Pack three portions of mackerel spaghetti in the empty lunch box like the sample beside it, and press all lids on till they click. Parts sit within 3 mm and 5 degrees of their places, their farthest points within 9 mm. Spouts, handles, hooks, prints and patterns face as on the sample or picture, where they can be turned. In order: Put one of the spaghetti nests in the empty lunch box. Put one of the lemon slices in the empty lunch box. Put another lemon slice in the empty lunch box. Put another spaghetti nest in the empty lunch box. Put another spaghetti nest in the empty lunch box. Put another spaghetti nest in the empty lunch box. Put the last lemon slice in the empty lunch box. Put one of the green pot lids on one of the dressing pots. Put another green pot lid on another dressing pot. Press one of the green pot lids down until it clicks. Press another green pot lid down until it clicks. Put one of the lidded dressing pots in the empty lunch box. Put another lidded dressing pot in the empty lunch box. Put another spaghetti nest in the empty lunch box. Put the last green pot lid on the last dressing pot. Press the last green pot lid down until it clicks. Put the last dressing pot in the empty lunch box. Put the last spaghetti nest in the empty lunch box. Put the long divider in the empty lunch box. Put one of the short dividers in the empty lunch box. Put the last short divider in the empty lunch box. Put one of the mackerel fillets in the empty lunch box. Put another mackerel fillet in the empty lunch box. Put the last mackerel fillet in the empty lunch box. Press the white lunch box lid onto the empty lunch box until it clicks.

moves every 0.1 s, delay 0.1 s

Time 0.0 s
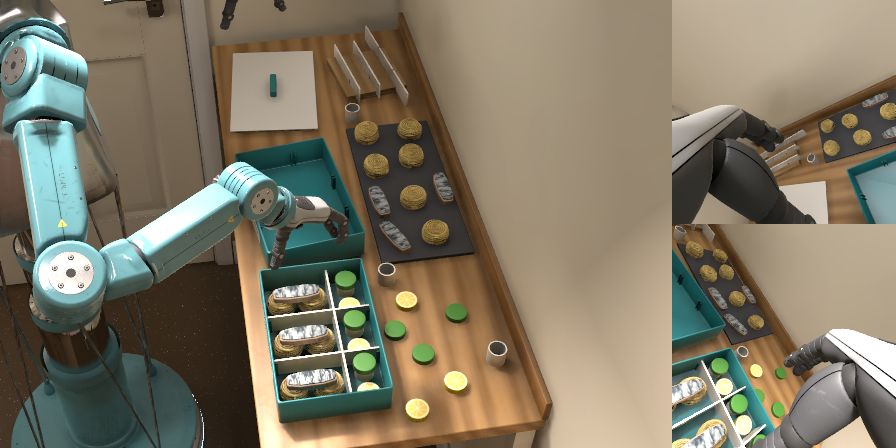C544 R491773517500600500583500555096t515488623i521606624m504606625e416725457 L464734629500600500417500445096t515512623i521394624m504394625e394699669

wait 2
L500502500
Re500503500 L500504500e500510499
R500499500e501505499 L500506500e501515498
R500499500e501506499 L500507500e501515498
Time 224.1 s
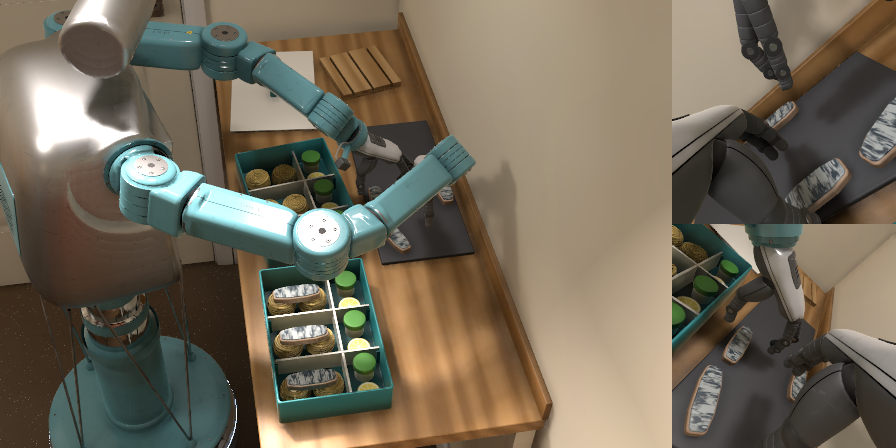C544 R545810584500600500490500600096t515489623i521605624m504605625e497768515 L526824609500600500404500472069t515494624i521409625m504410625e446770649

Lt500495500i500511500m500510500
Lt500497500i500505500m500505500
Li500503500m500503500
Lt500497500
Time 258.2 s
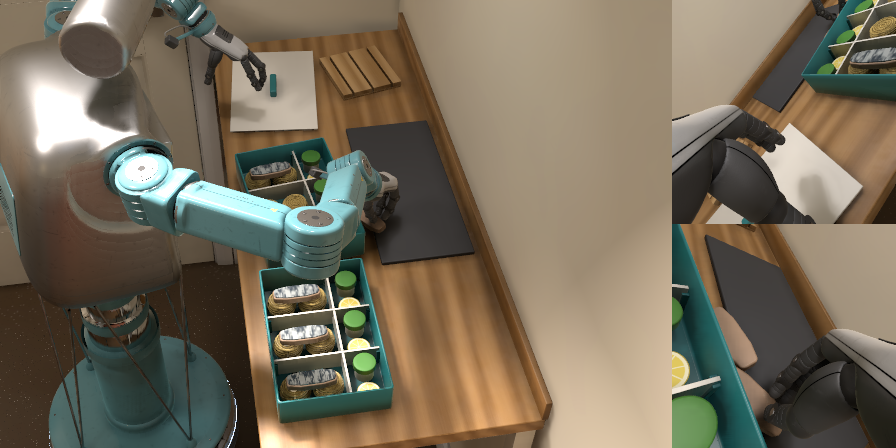C544 R524829593500600500566500575007t515536624i521558625m504558625e494758507 L446809678500600500401500514096t515511623i521397625m504395625e361763721

hold
hold
hold
Ri501500499
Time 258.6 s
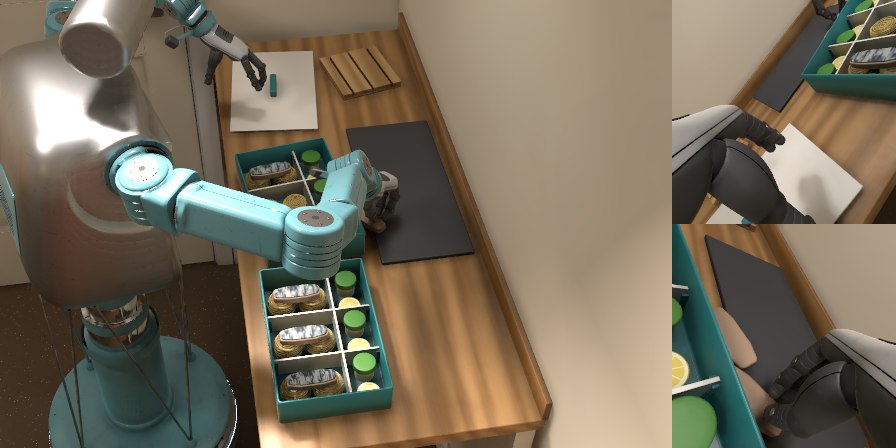C544 R524828593500600500566500575007t515536624i521558626m504558625e494758507 L446809678500600500401500514096t515511623i521397625m504395625e361763721

hold
R500501500
Rt500500501
R501502499i499500500
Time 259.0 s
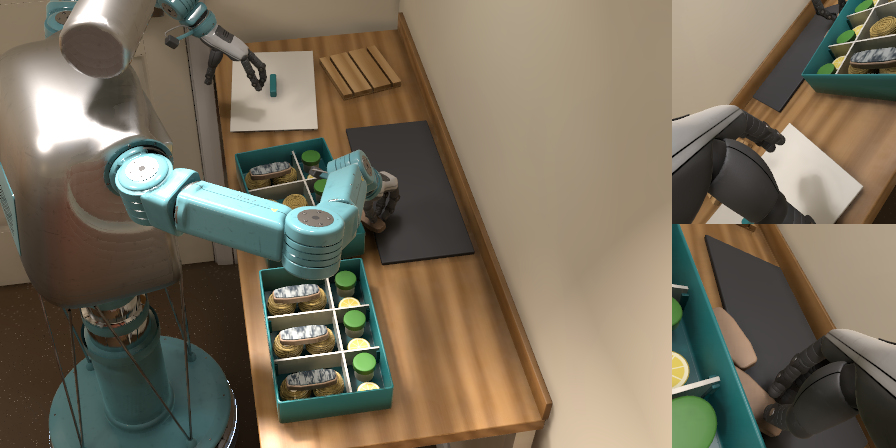C544 R524829593500600500566500575007t515536624i522558625m504558625e494758507 L446809678500600500401500514096t515511623i521397625m504395625e361763721

R503502499
R506502498
R510502497t500499500
R513502496
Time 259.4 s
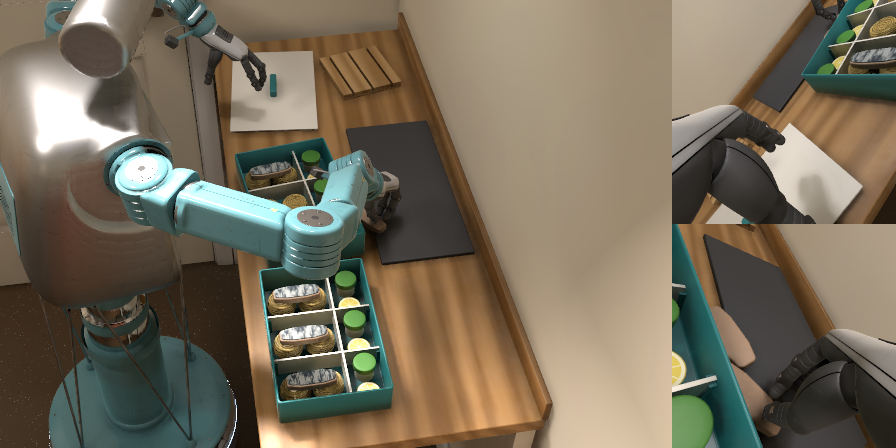C544 R525828593500600500566500575007t516536625i521558625m504558625e494758507 L446809678500600500401500514096t515511623i521397625m504395625e361763721

R514502496
R514502496t498499499
R514502496
R514502496
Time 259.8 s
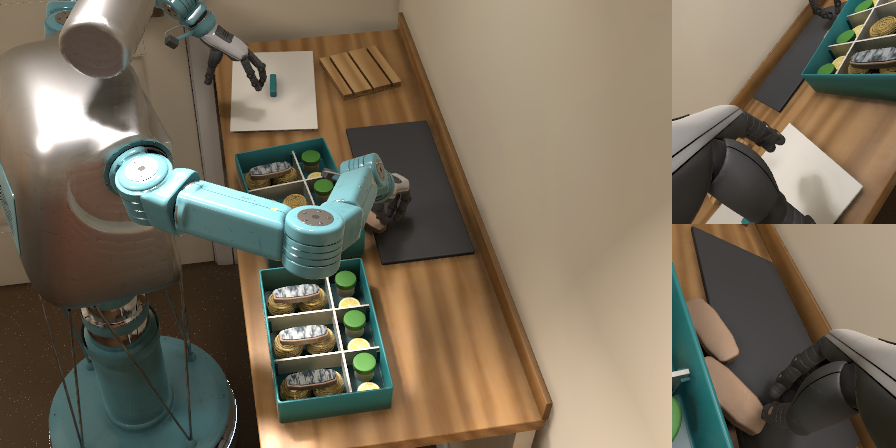C544 R530828592500600500566500575007t517536625i521558625m504558625e494758507 L446809678500600500401500514096t515511623i521397625m504395625e361763721

R513501496t498500500
R511500497
R509500498t500501500
R508502498
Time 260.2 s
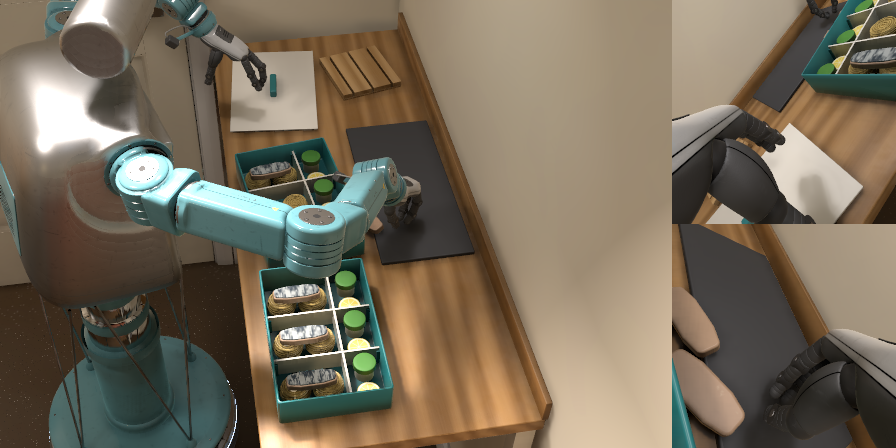C544 R535829590500600500566500575008t514535624i521558625m504558625e494758507 L446809678500600500401500514096t515511623i521397625m504395625e361763721

R508502498
R507502499
R505501499
R504501499
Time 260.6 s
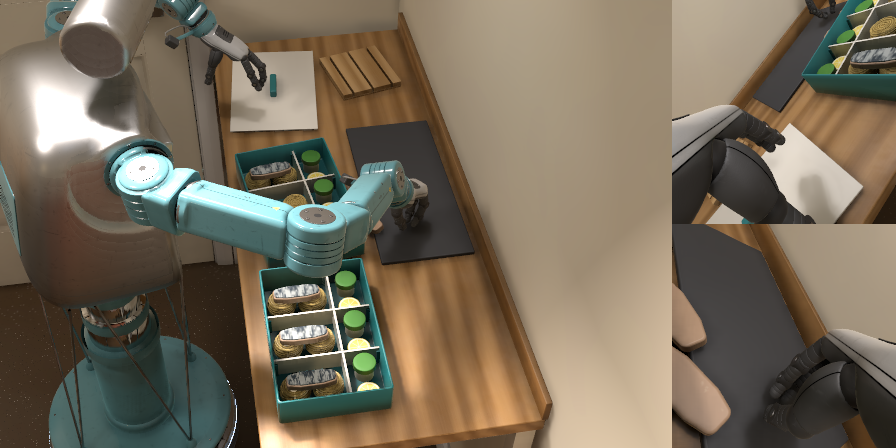C544 R539830589500600500566500575007t515536624i521558625m504558625e494758508 L446809678500600500401500514096t515511623i521397625m504395625e361763721

hold
hold
R499492501500503499500t501498500i500502500m500502500
R497484501500507499500t501492500i500508500m500508500
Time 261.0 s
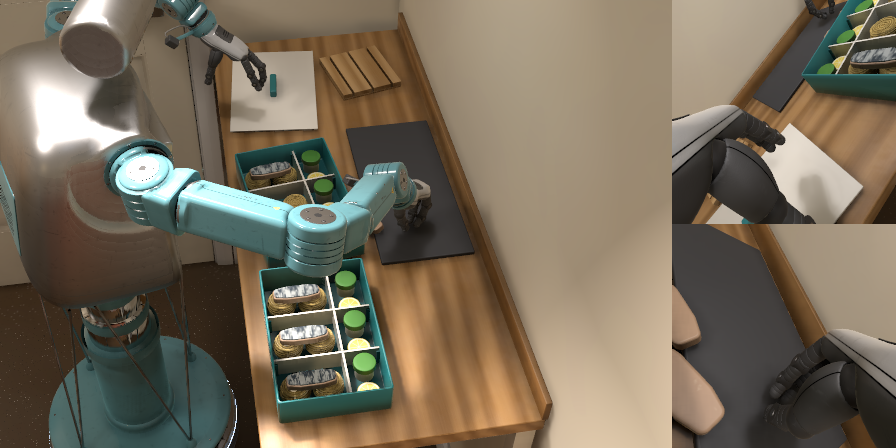C544 R540830589500600500566500575007t515536624i521558625m504558625e495758508 L446809678500600500401500514096t515511623i521397625m504395625e361763721

R494484502501514499500t500487500i500513500m500513500
R492489502501520499500t500483500i500517500m500517500
R491494503501525499500t500481500i500518500m500518500
R489497504501529498500t500481500i500519500m500518500
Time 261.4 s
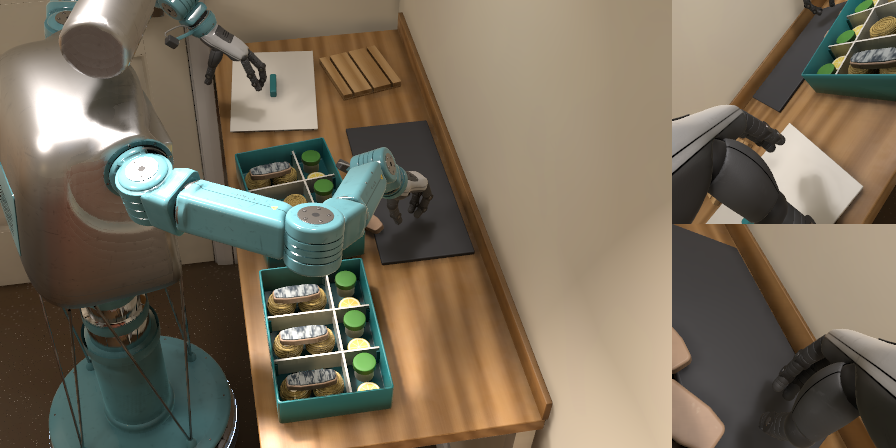C544 R537824590501600501579498561030t515525624i521569625m504570625e494757508 L446809678500600500401500514096t515511623i521397625m504395625e361763721

R488499505501531497500t500481500i500519500m500518500e508499519
R488499505501531497500t500481500i500519500m500518500
R489499504501531498500t500482500i500517500m500517500
R489499504500531498500
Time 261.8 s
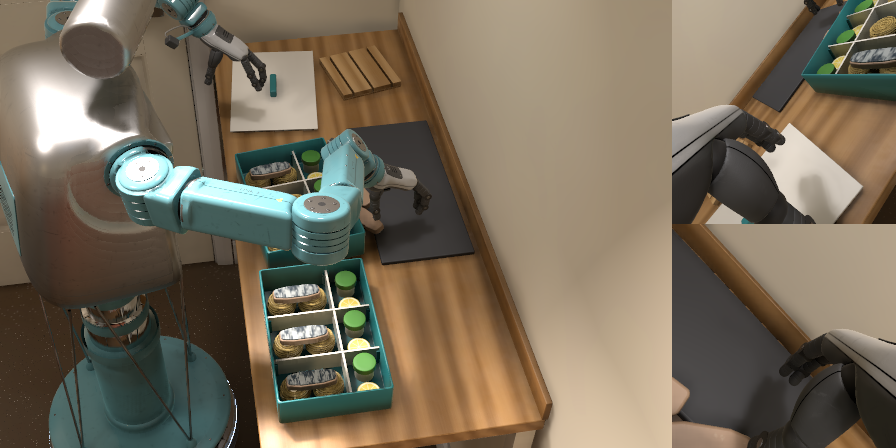C544 R533823592505600501598494521076t515502624i521593625m504592625e497757515 L446809678500600500401500514096t515511623i521397625m504395625e361764721

R488499504499531498500
R488499505499531498500e507501538
R488499505499531498500e505502539
R489499505499530498500e502503538
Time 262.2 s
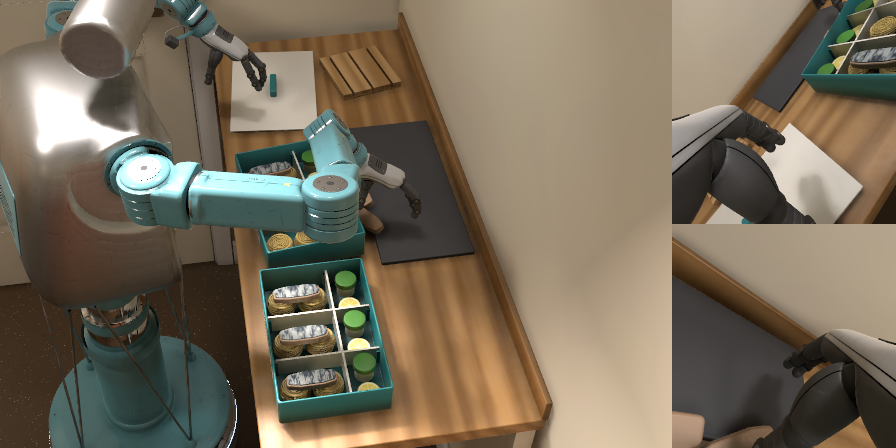C544 R528823593508600498597492475096t515490624i521604625m504603625e501759529 L446809678500600500401500514096t515511623i521397625m504395625e361764721

R489500505498530498500e500497538
R489500504498529498500e498487540
R491500504498525498500e497486533
R493500503499520499500e496488526
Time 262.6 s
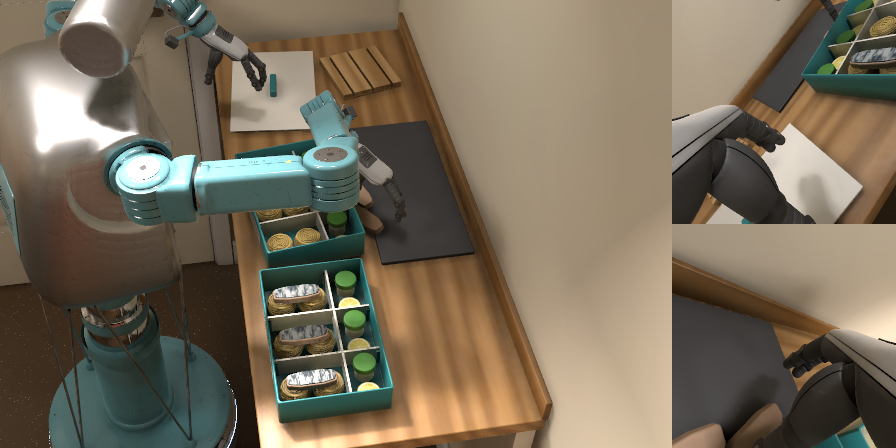C544 R523823595509599492576488436096t515490624i521604625m504603625e501757546 L446810678500600500401500514096t515511623i521397625m504395625e361763721

R494502502499515499500e496492520
R496503501499510499500e497496513
R498503501499505500500e498498508
hold
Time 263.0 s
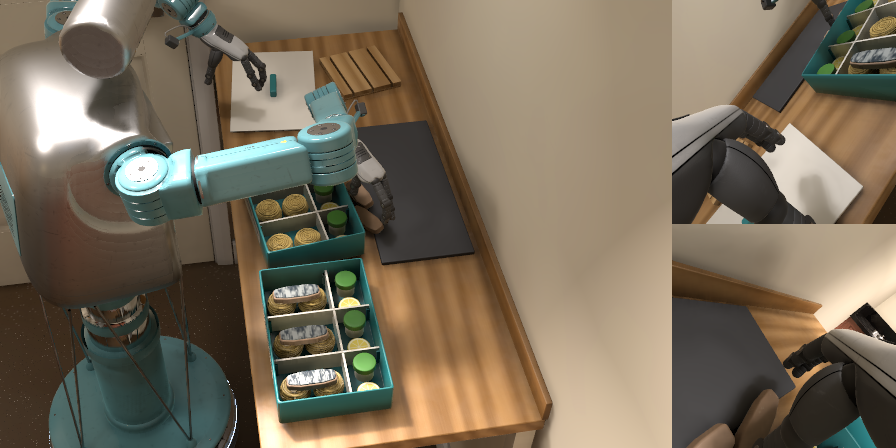C544 R520823596509599488559485420096t515490624i521604625m504603625e499753555 L446809678500600500401500514096t515511623i521397625m504395625e361763721

hold
hold
R500502500
R500504500
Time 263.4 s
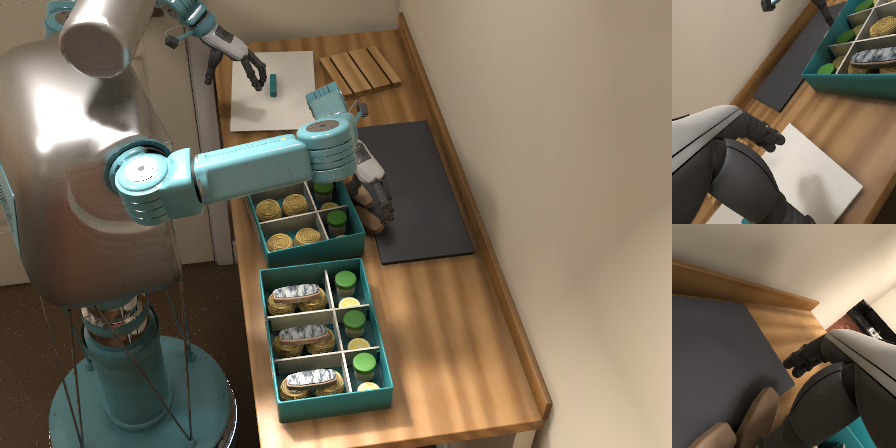C544 R520823596508599488558485420096t515490624i521604625m504603625e499753556 L446809678500600500401500514096t515511623i521397625m504395625e361763721

R500505500
R499506499501500500500e500499501
R499506499e500499502
R499505500e499498504
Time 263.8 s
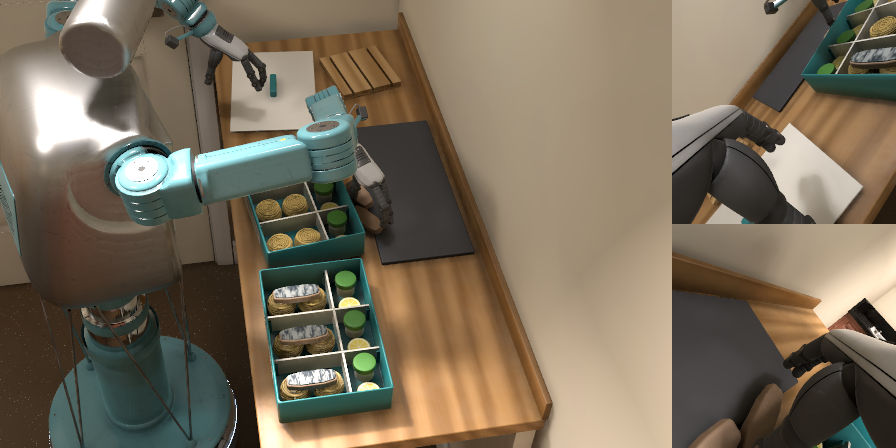C544 R520826596508599488558486420096t515490624i521604625m504603625e499754556 L446810678500600500401500514096t515511623i521397625m504395625e361764721

R500505500
R499505500
R499507500
R499506500
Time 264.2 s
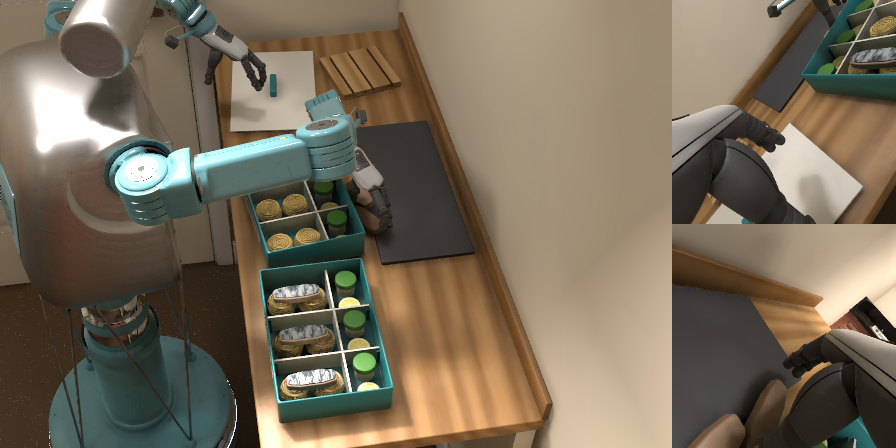C544 R520828596508599488558486420096t515490624i521604625m504603625e499754557 L446809678500600500401500514096t515511623i521397625m504395625e361763721

R499506500
R499506500
R500506500
R500505499
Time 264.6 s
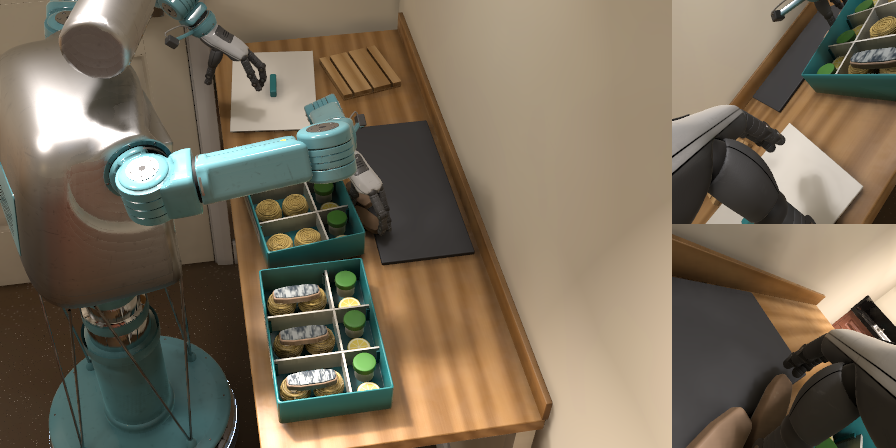C544 R519831596508599489558486420096t515490624i521604625m504603625e499755557 L446809678500600500401500514096t515511623i521397625m504395625e361763721

R499505499
R499505499
R499504500
hold
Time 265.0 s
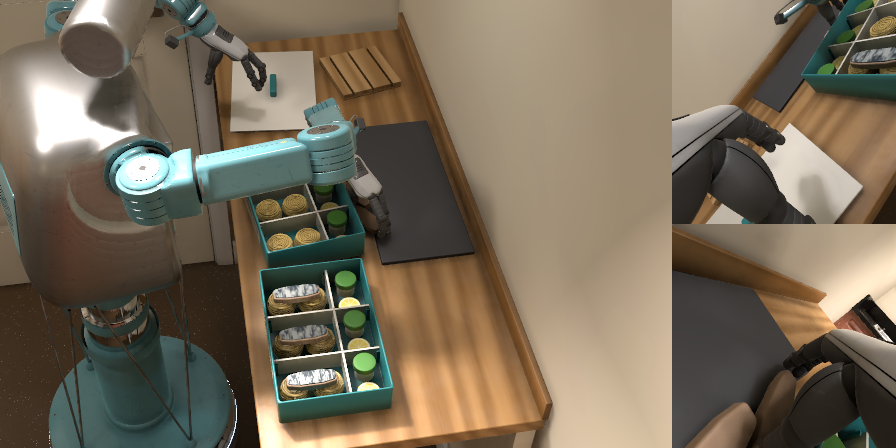C544 R519833595508599489558486420096t515490624i521604625m504603625e499757557 L446809678500600500401500514096t515511623i521397625m504395625e361763721

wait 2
Rt500507501i500493501m500495500
Ri500488501m500489500
Rm500489500
Rt500500499i500502500m500495500
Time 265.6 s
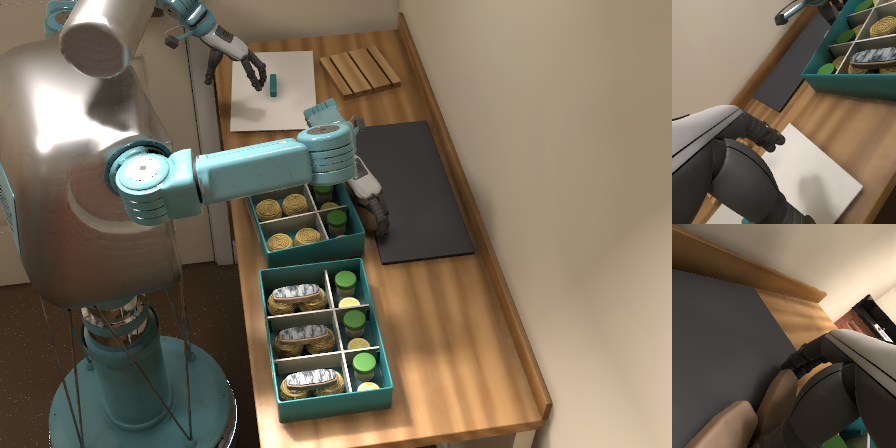C544 R519833596508599489558486420086t515495624i521596626m504597625e499757558 L446809678500600500401500514096t515511623i521397625m504395625e361763721

Rt500503501i500502500m500501500
Rt500509501i500498500m500501500
Rt500512502i500493500m500498500
Ri500494501m500496500
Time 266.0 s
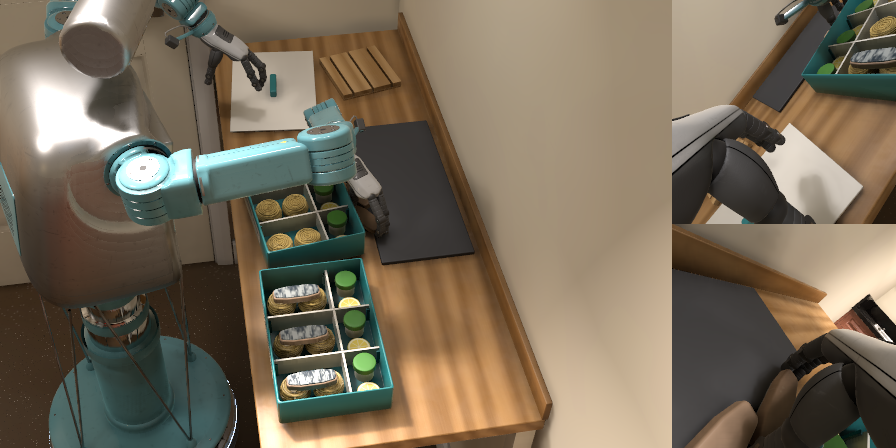C544 R519833596508599489558486420085t515497625i521596626m504597625e499757558 L446809678500600500401500514096t515511623i521397625m504395625e361763721

Rt500510501i500493501m500494500
Ri500493501
hold
hold
R501498500
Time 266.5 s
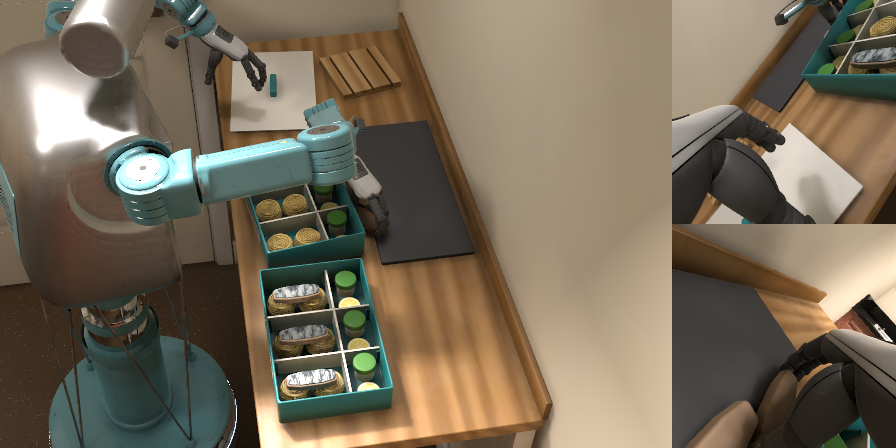C544 R519833596508599489558486420081t515499625i521594626m504595625e499757558 L446809678500600500401500514096t515511623i521397625m504395625e361763721

R501496500e499493502
R501493500e499492502
R501491501e500494499
R502488501
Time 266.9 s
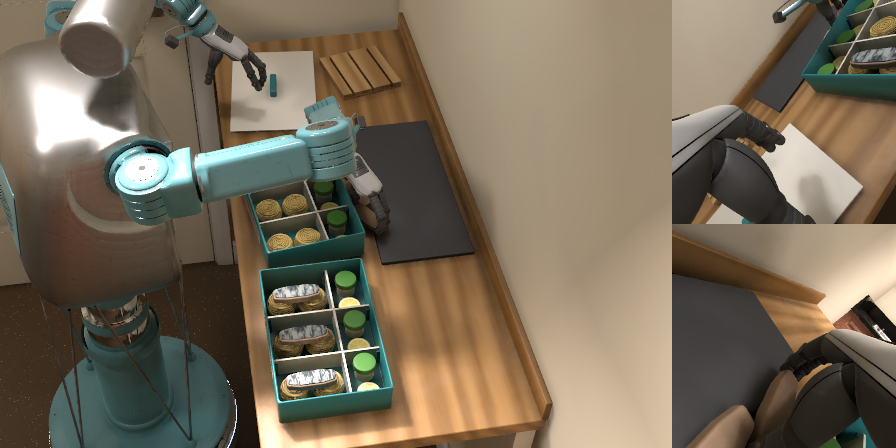C544 R519831596508599488558486420080t515499625i521594626m504595625e498755558 L446809678500600500401500514096t515511623i521397625m504395625e361763721

R503487501
R505486501
R507486500
R507488501
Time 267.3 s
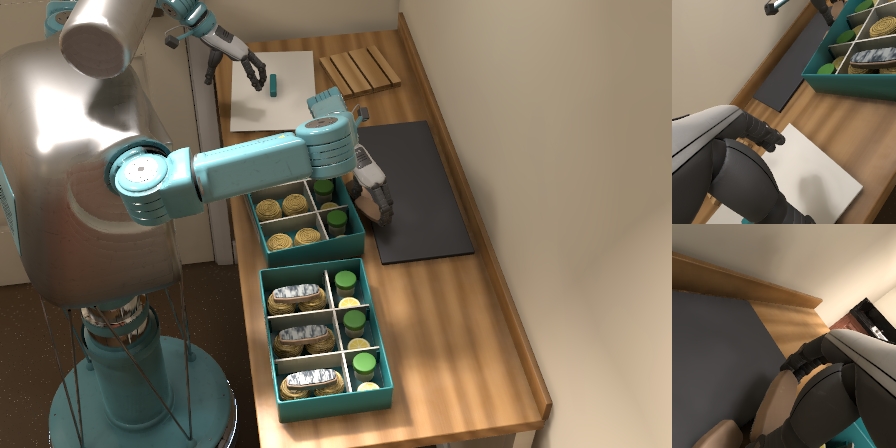C544 R521825596508599489558486420080t515499625i521594626m504594625e499752557 L446809678500600500401500514096t515511623i521397625m504395625e361764721

R507491501
R505494501
hold
hold
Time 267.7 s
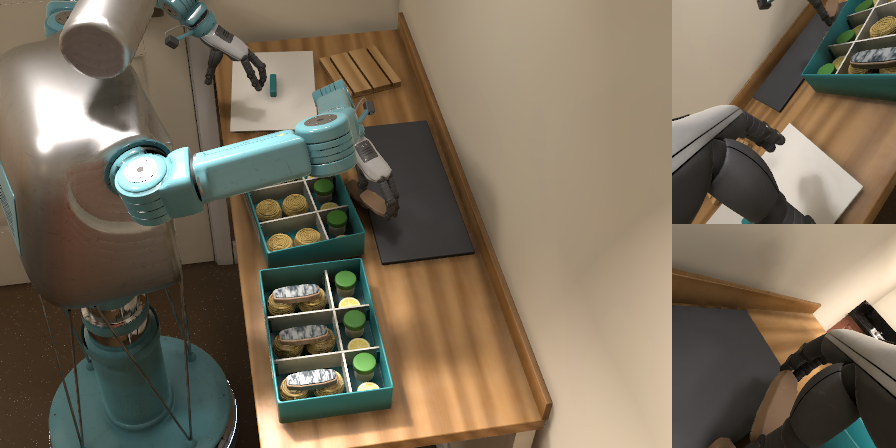C544 R524822596508599489558486420080t515499625i521594626m504594625e498750556 L446809678500600500401500514096t515511623i521397625m504395625e361764721

hold
R500495500 L500496500t500491501i500504500m500506500
R500489500 L501491500t500485501i500510500m500511500
R500482500 L503485500499500500500t500486501i500510500m500512500
R500477500e496479499 L504483499497500500500t500489500m500512500
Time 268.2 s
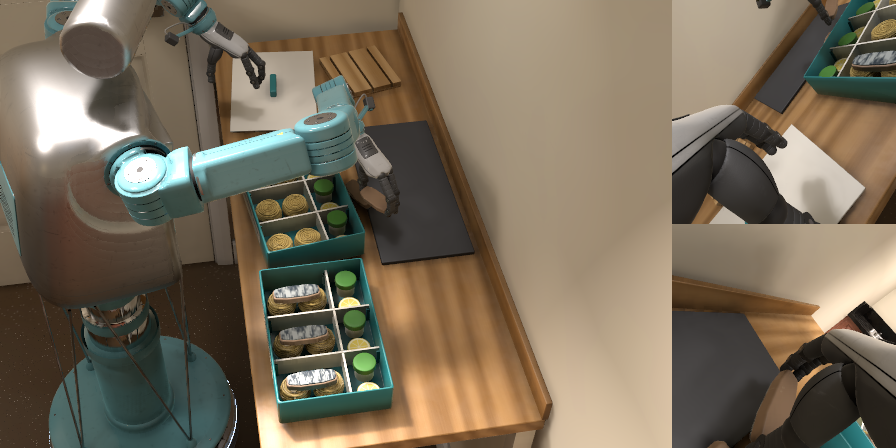C544 R524819596508599489558486420080t515499625i521594626m504594625e498749556 L446807678500600500401500514082t515501625i521405627m504402625e361763722

R500471500e494473501 L507483499496499501500t500489500i500507499m500512500
R500467501501501501500e494474498 L510484499495499501500t500488500i500510500m500512500
R501469502503501503500 L514486499494499501500t500489500i500511500m500512500
R502473503504501504500e493477495 L517489498492499501500t500497500i500511500m500505500
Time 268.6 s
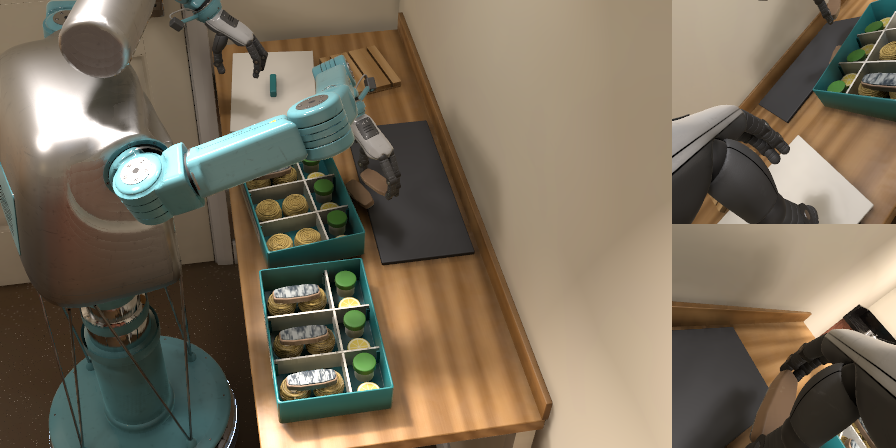C544 R524806597507599490557487419080t515499625i521594626m504594625e496739555 L450800677499600494401500513057t515488625i521415626m505416625e364761722

R503479504506501504500 L520493498490498501500t500498500i500505500m500505500
R503484506508502505500 L523494498488498502500t500502500i500501500m499500500
R504490507510503506500 L527495497486498502500t500497500i500501500m500502500
R505493508511503507500 L530496497485497502500t500499500i500502500m500502500
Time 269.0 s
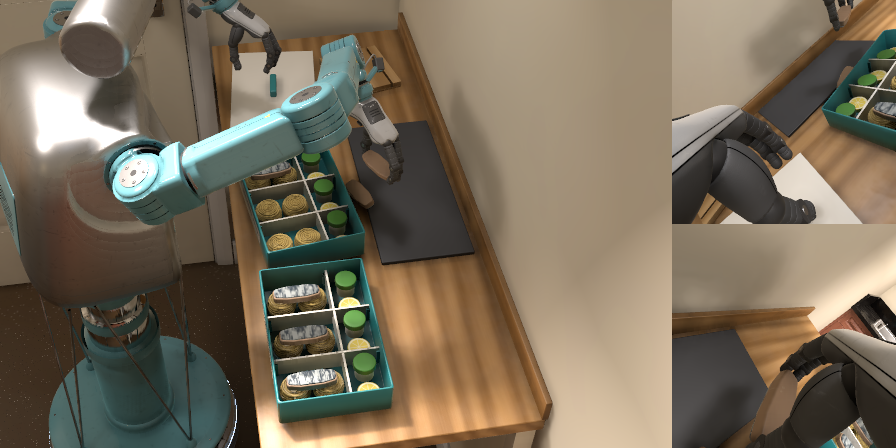C544 R524798599500600500556500417080t515499625i521594626m504594625e495733552 L459796675497597478401499511049t515485625i521422626m504422625e371762722

R505496510513503509500 L531497497485497501500t500498500m500501500
R505497511515503510500 L531497497484497501500t500494499i500505499m500503499
R505497511516503510500 L532497496484497501500t500498500i500502500m500501500
R505497511516503509500 L532496496484497501500i500499500
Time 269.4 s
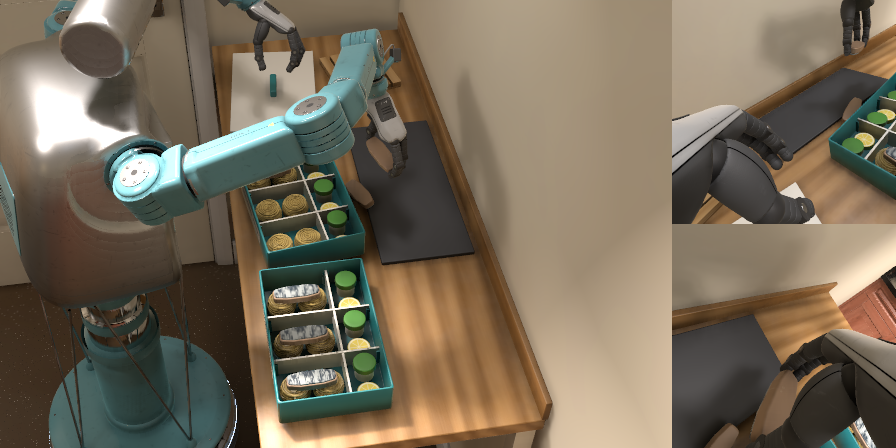C544 R526796604487597520550524417080t515499625i521594626m504594625e496735548 L472794673496589455400499506042t515481624i521425625m504424625e381765721

R506497511516503509500 L531497497484497501500t500502500i500498500
R505498511517504509500e503507489 L531497497484497501500e523508493
R505498511517504509500e503509488 L531497496485497500500e523508492
R505498511517503509500e504514489 L531497496485497500500e524510491
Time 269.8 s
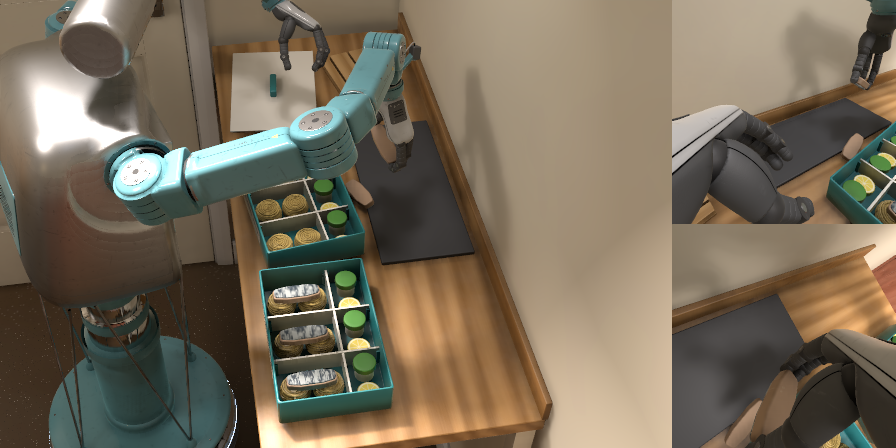C544 R528795610476587544541550424080t515499625i521594626m504594625e498738543 L486792671497576435400498503043t515482624i521424625m504424625e392769719

R505498511517503508500 L531498496484497500500
R505498511517504508500 L531498496484497500500
R504498512517504508500 L531497496484497500500
R504498512517503508500 L531498496484497500500
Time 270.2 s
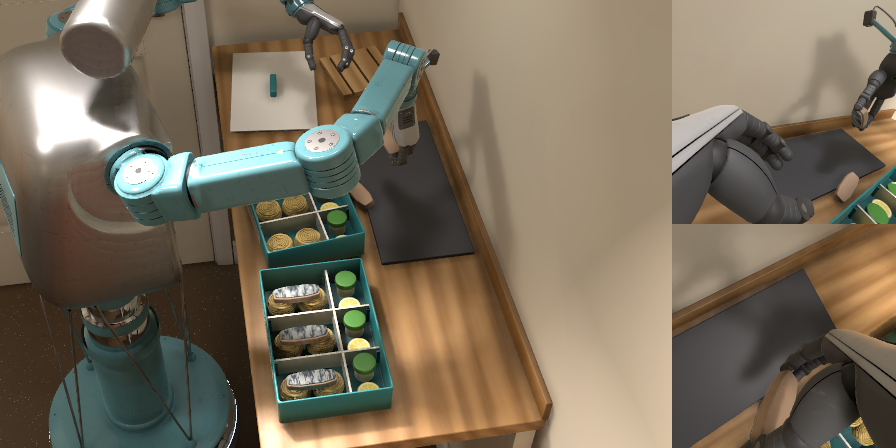C544 R530793616469569565530572437080t515499625i521594626m504595625e499744538 L499791669499559419400498499044t515483624i521424625m504424625e403774714

R505499512517503508500 L531499496484497500500
R505499511517504507500 L531498495484497499500
R504499511517504507500 L530498495485497499500
R504499512517503507500 L528498495485497499500
